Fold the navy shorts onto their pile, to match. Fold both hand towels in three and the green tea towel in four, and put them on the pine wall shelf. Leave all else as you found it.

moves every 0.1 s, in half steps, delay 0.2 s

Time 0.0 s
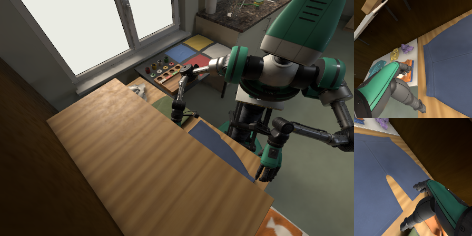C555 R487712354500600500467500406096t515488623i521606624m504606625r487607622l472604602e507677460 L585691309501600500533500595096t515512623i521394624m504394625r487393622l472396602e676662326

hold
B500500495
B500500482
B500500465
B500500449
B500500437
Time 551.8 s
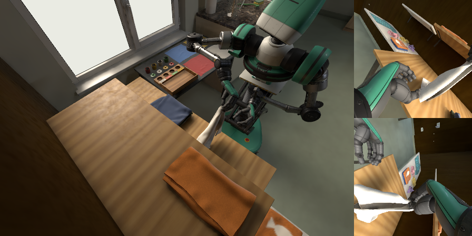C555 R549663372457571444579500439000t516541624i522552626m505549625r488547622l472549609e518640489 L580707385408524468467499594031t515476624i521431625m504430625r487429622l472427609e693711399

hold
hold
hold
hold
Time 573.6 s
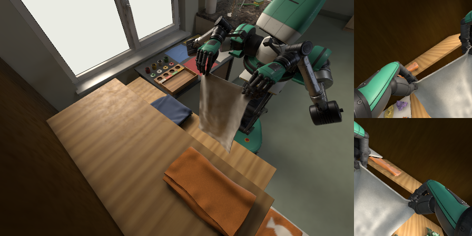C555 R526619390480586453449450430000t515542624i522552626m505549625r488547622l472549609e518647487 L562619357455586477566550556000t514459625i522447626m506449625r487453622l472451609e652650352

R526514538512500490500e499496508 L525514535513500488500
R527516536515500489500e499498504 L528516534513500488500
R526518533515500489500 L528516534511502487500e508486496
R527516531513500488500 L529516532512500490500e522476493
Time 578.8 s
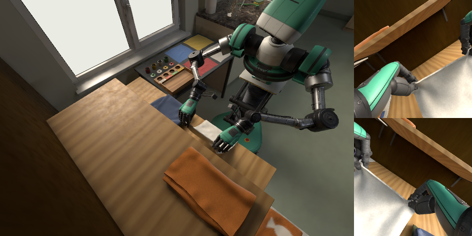C555 R501692365485590458447457427000t515542624i522552626m505549625r488547622l472549609e523672489 L537692332459589481568544558000t514459625i522447626m506449625r487453622l472451609e659668354

R477530476497500503500 L478532475497500501500
R478532475e506506479 L476530474497500503500
R476532474497502503500e507504477 L476530474
R474530473e508506473 L476530474497500503500
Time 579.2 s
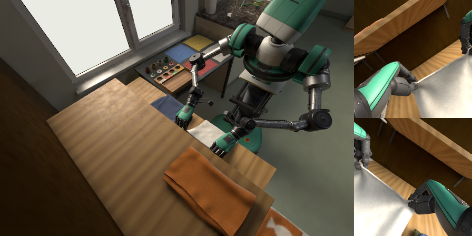C555 R497697360483589457448455427000t515542624i522552626m505549625r488547622l472549609e524674484 L533697327458589480568545558000t514459625i522447626m506449625r487453622l472451609e654671356

R474528473497500503500 L476528474
R476530474 L478530475497500503500
R477526476497500501500 L477524476
R480522480497502501500 L481524478
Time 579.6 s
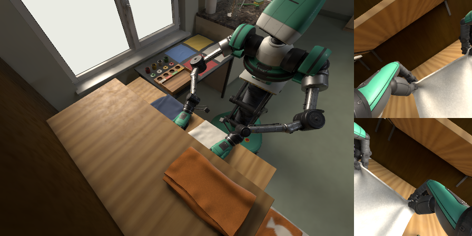C555 R492704355482588456448453428000t515542624i522552626m505549625r488547622l472549609e526675478 L527704322457588479567547557000t514459625i522447626m506449625r487453622l472451609e649673359

R484516485 L485516484499500502500
R492510488497500501500 L491512490
R496504494 L496504494
hold
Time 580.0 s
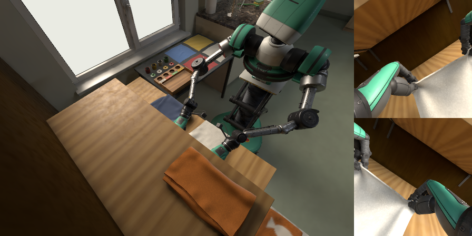C555 R488708351481587455448452429000t515542624i522552626m505549625r488547622l472549609e528676474 L524708318456587478567548557000t514459625i522447626m506449625r487453622l472451609e645673361

R499500502
hold
hold
hold
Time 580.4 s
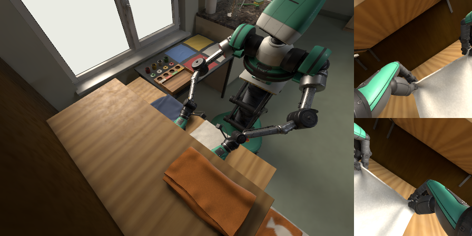C555 R488708351481587455448452429000t515542624i522552626m505549625r488547622l472549609e528676474 L524708318456587478567548557000t514459625i522447626m506449625r487453622l472451609e644673361

hold
hold
L502498501
hold
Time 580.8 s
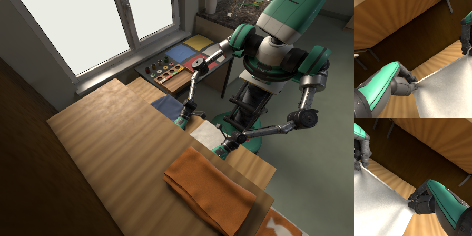C555 R488708351481587455448452429000t515542624i522552626m505549625r488547622l472549609e528676474 L524708318456587478567548557000t514459625i522447626m506449625r487453622l472451609e644673361

hold
hold
hold
hold
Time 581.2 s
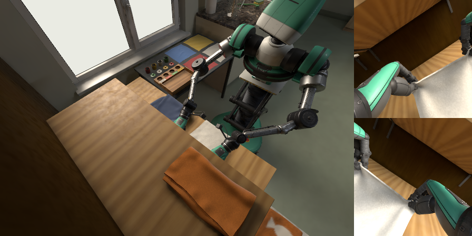C555 R488708351481587455448452429000t515542624i522552626m505549625r488547622l472549609e528676474 L524708318456587478567548557000t514459625i522447626m506449625r487453622l472451609e644673361

hold
hold
hold
R499498497 L501500498
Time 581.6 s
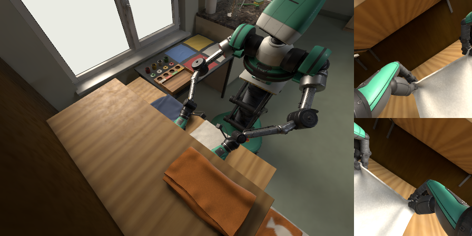C555 R488708351481587455448452429000t515542624i522552626m505549625r488547622l472549609e528676474 L524708318456587478567548557000t514459625i522447626m506449625r487453622l472451609e644673361

R500500496499500502500 L500500496497500501500
R499500491 L499500491
R498502489497500501500 L498500489
R497498486 L497500486499500502500
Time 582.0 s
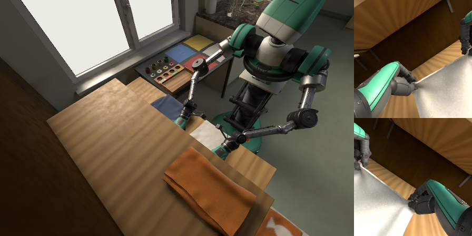C555 R488708350481587455449452429000t515542624i522552626m505549625r488547622l472549609e529676473 L524708317455587477567549556000t514459625i522447626m506449625r487453622l472451609e644674361

R497500486497500503500 L497502486497500503500
R497500486 L497500486
R496502488497500503500 L495500490497500503500
R498498489 L497500490
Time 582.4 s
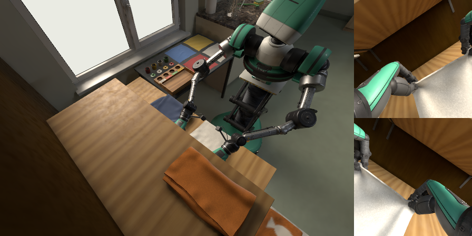C555 R487708347480586453449450430000t515542624i522552626m505549625r488547622l472549609e530676470 L523708314454586476566551556000t514459625i522447626m506449625r487453622l472451609e643673361

R498500493 L498500495
hold
hold
hold
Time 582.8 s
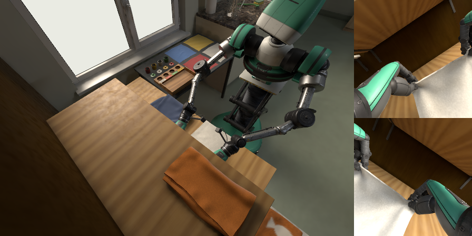C555 R487708345479585452450449430000t515542624i522552626m505549625r488547622l472549609e531676468 L522708313454585476565552555000t514459625i522447626m506449625r487453622l472451609e642673362

R500498500
hold
hold
hold
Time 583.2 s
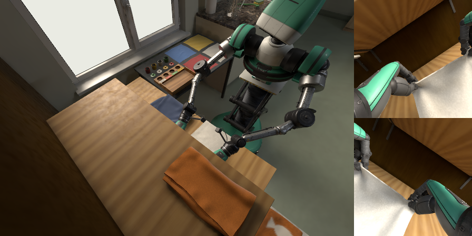C555 R487708345479585452450449430000t515542624i522552626m505549625r488547622l472549609e531676468 L522708313454585476565552555000t514459625i522447626m506449625r487453622l472451609e642673362

hold
hold
hold
hold
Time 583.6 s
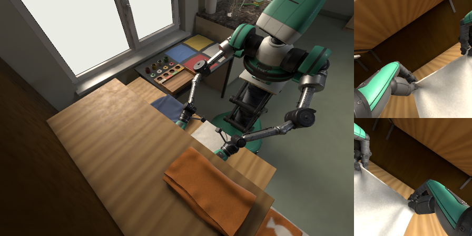C555 R487708345479585452450449430000t515542624i522552626m505549625r488547622l472549609e531676468 L522708313454585476565552555000t514459625i522447626m506449625r487453622l472451609e642673362

hold
hold
hold
hold
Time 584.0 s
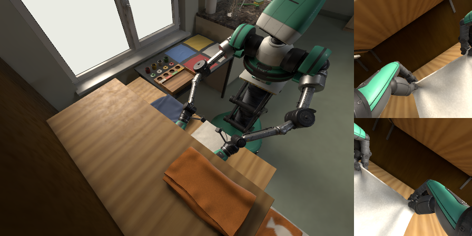C555 R487708345479585452450449430000t515542624i522552626m505549625r488547622l472549609e531676468 L522708313454585476565552555000t514459625i522447626m506449625r487453622l472451609e642673362

hold
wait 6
L501500498
R501498498 L500500496
R500500496 L498498493
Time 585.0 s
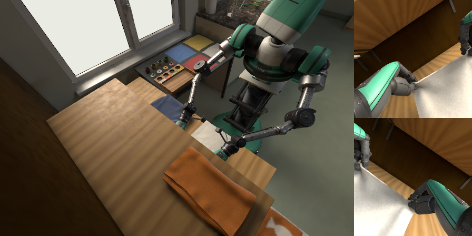C555 R487708345479585452450449430000t515542624i522552626m505549625r488547622l472549609e531676468 L522709312454585476565552555000t514459625i522447626m506449625r487453622l472451609e642673362

R498500493500502500500 L496498492
R499500491 L495498490500502500500
R497498490500502500500 L496498488
R498498493500502500500 L496498488500502500500
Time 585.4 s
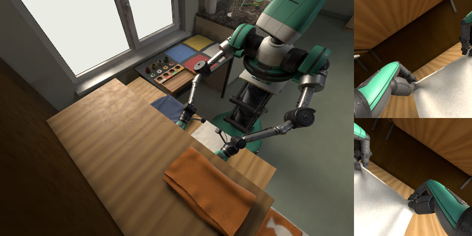C555 R486708344479585452449449431000t515542624i522552626m505549625r488547622l472549609e532676466 L521708310453585476566551555000t514459625i522447626m506449625r487453622l472451609e640672362

R500498494 L497500490500502500500
R500500496498502499500 L496498492
R500500496 L498498495
R499500497
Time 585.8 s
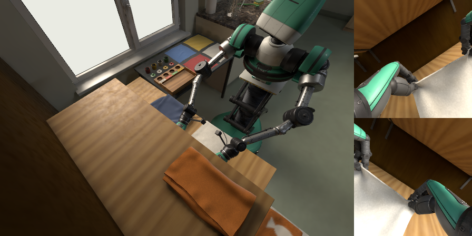C555 R486708342478585452448449432000t515542624i522552626m505549625r488547622l472549609e533675464 L521708309453585477566551554000t514459625i522447626m506449625r487453622l472451609e638671362

hold
hold
hold
hold
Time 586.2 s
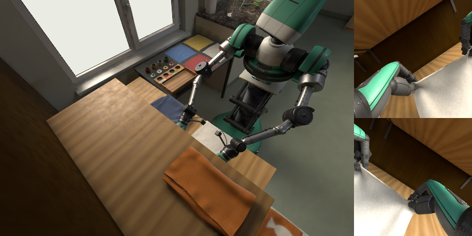C555 R486708342478585452448448432000t515542624i522552626m505549625r488547622l472549609e533675464 L521708308453585476566551554000t514459625i522447626m506449625r487453622l472451609e638670363

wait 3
R500498500 L501498498
R499496497 L499496497
R498494495499500502500 L497494497497502501500
R498492495 L498492495
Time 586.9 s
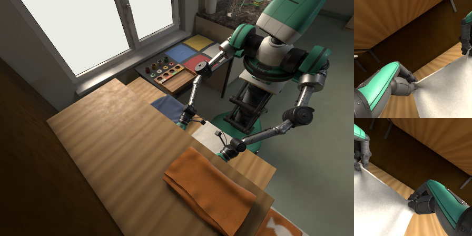C555 R486708342478585452448448432000t515542624i522552626m505549625r488547622l472549609e533675463 L521708308453585477566551554000t514459625i522447626m506449625r487453622l472451609e638670363

R496492492499502502500 L496490492
R495490492499502504500 L495488492497500501500
R496490494 L495490492497500503500
R496492494497500501500 L496492492
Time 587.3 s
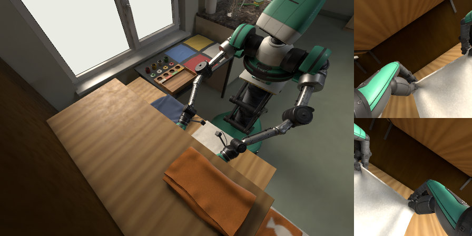C555 R485707340477585452448448432000t515542624i522552626m505549625r488547622l472549609e534675461 L520707307453585476567552553000t514459625i522447626m506449625r487453622l472451609e636669363

R498494495497500501500 L498494495
R500496496 L499494497
hold
L500498500
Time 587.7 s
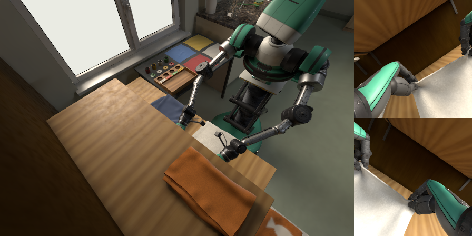C555 R484706339476584451449446433000t515542624i522552626m505549625r488547622l472549609e534674460 L519706305452584475566554553000t514459625i522447626m506449625r487453622l472451609e635668363

R499498502
hold
L499498502499502502500
hold
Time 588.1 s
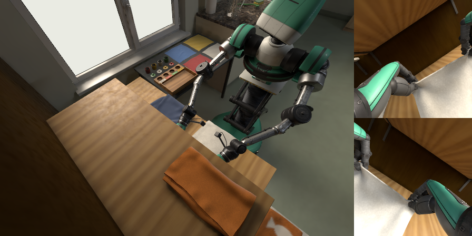C555 R484705339476584451449446433000t515542624i522552626m505549625r488547622l472549609e534674460 L519705305452584475566554553000t514459625i522447626m506449625r487453622l472451609e635668363

hold
hold
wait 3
R505500504 L505500504e508496495
R510500508501500498500 L512500509501500498500
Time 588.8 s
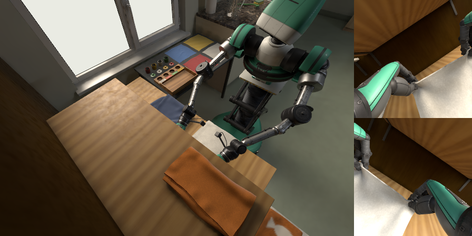C555 R484705339476584451449446433000t515542624i522552626m505549625r488547622l472549609e534674460 L519705305451583475566554552000t514459625i522447626m506449625r487453622l472451609e635668363

R515500516 L519500513501498496500
R522500521503500497500 L525502520503498497500
R526502527503500497500 L529504526503500497500
R530502528503498497500 L530504528503500497500
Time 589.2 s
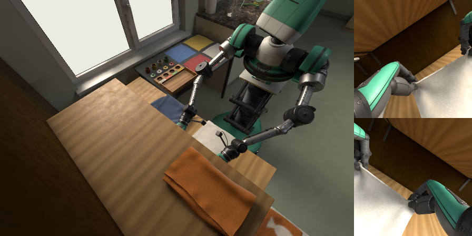C555 R487706341477584451449447433000t515542624i522552626m505549625r488547622l472549609e533676464 L521706307452584475566553553000t514459625i522447626m506449625r487453622l472451609e640669361

R531502531e487510540 L531504531
R530504533500500500500e488514543 L532504533498500499500
R532506533497500503500 L532506533497500503500
R532508533496500505500 L532508533496500505500
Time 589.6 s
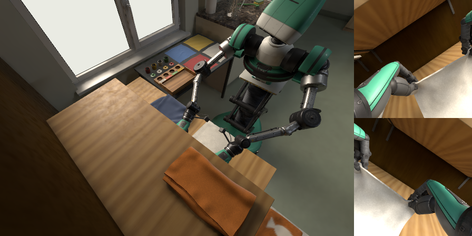C555 R493706348478585453448449432000t515542624i522552626m505549625r488547622l472549609e531679472 L528707314453585476567552554000t514459625i522447626m506449625r487453622l472451609e649673359

R530504533493498506500 L531506531493500506500
R528504534493498506500 L530508533493500506500
R528510534493500508500 L530510533493500508500
R529514532490500509500 L530514533491498507500
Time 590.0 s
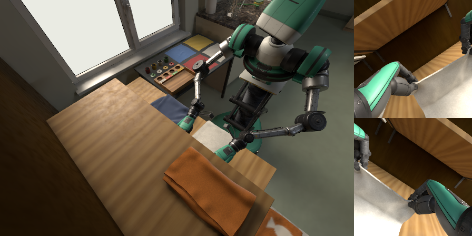C555 R499708354476583449450445433000t515542624i522552626m505549625r488547622l472549609e531684481 L534708320451583473565556552000t515459625i522447626m506449625r487453622l472451609e658679359

R529518532489500511500 L531520531490498509500e537532516
R527520531489500511500 L529522530489500511500
R526524529490500509500 L528524528489500511500
R524528528490500509500 L526528527490500509500
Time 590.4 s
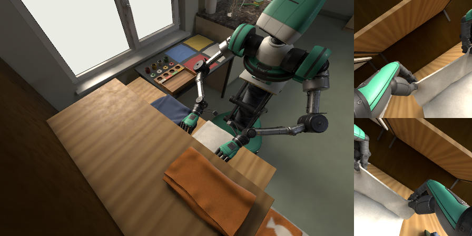C555 R505710360470578444454437437000t515542624i522552626m505549625r488547622l472549609e534691489 L540711327446578468561562549000t515459625i522447626m506449625r487453622l472451609e666686362

R522528525490500509500e527532531 L524530526490500509500
R521530525490498509500e527532529 L525532524490498509500
R518528522490498509500e529530526 L522530521490498509500
R516528519491500507500e531528520 L517528517491500507500
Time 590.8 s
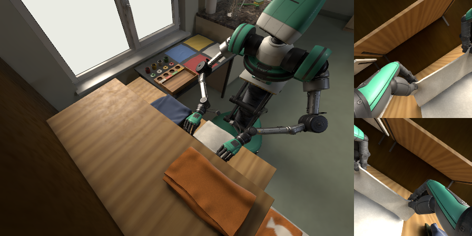C555 R510716365466572439459430441000t515542624i522552626m505549625r488547622l472549609e540698496 L545716332441571462556570544000t515459625i522447626m506449625r487453622l472451609e672694368

R510520512493500506500e527522514 L512522513493500506500
R507516509496500505500e521516508 L509516510
R502508505 L505508504i495529485
L502502501
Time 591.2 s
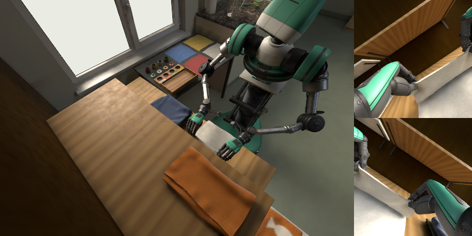C555 R512721368463567435463426445000t515542624i522552626m505549625r488547622l472549609e545703499 L548721335438566459553575541000t515459625i522447626m506449625r487453622l472451609e675699373

hold
Li495529485
hold
hold
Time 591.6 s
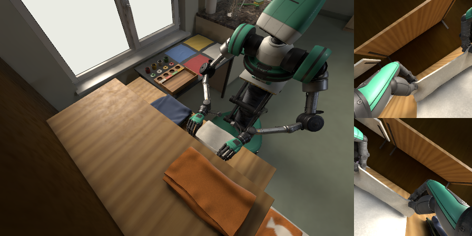C555 R513722369463566435463425445000t515542624i522552626m505549625r488547622l472549609e545703499 L548722336438566459552575541000t515459625i523447626m506449625r487453622l472451609e675700374

R502502501 L503500499497500501500
R503504499 L503504497
R505510498499500502500 L505510498
R507514498497500501500 L505512498499500502500
R510518502497500501500 L506516500
R510518502 L507520503497500501500
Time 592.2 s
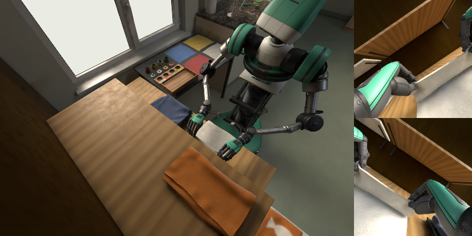C555 R513723368462566435464425445000t515542624i522552626m505549625r488547622l472549609e547704499 L549723335437565458552576540000t515459625i523447626m506449625r487453622l472451609e675701375

R507518505497500501500 L507520505497500501500
R506520507 L506518507
R506518507499500502500 L506518507499500502500e504506508
R506516507499502502500 L506516507497500503500
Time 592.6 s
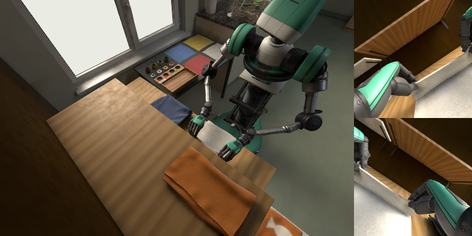C555 R515727369462564434464424447000t515542624i522552626m505549625r488547622l472549609e551707499 L550727336437564457551576539000t515459625i523447626m506449625r487453622l472451609e676703378

R504510506 L506512507
R505508504497500501500 L505508504
hold
hold
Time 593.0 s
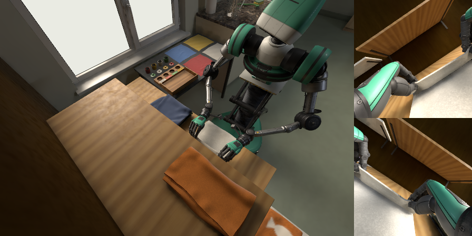C555 R516730370461564434464423447000t515542624i522552626m505549625r488547622l472549609e553708500 L551730337436563456550578538000t515459625i523447626m506449625r487453622l472451609e677704379

R497498501
hold
hold
hold
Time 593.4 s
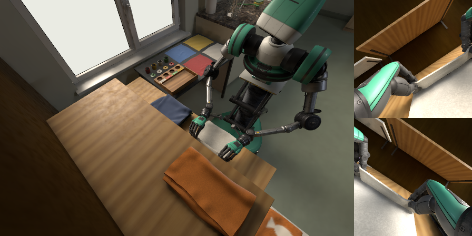C555 R516730370461563433465423448000t515542624i522552626m505549625r488547622l472549609e553709500 L551730337436563456550578538000t515459625i523447626m506449625r487453622l472451609e677704379

Rt506538477i497476488m500490494r499502500l499502500 Lt506459476i496525488m499511494r500498500l499498500
Rt503518491i498492496m499502498r499508500l498508501 Lt503480490i498506497m498499498r500491500l499493501
Rt500491499i499512500m500513500r499518500l499519501 Lt501507499i499490499m498487500r499481500l499481501
Rt500481501i500516500m501520501r500522501l500520500 Lt500517500i499485500m497486500r499480500l500479500
Rt500478501i500519499m502519500r501514500 Lt500521500i498481499m498482501r501486500l501485499
Rt500485501i500511499m501512500r501508500l501507499 Lt500516500i499488499m499489500r501493500
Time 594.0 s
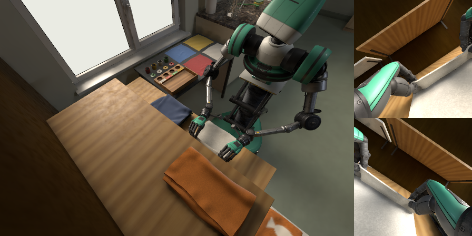C555 R516730370461563433465423448002t515541623i521558626m503556625r487559622l471561610e553709500 L551730337436563456550578538002t515460623i522442626m505442625r487440622l471439611e677704379

Rt500495500i500503499m500503500 Lt500505500i500497499m499495500l501497499
Ri500498500
Rt500501500l501501500 Lm500501500
Lt500499500i500501500
